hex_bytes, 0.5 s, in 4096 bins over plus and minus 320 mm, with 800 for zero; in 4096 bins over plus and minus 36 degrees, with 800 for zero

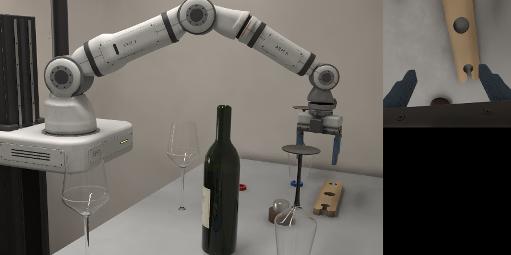R 353 308 1167, -1 100 0, 86 0 -51, 86. Base. Camera 1241, 0 19 98, 100 -2 0

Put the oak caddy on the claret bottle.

9048AE99680381767437D800800800
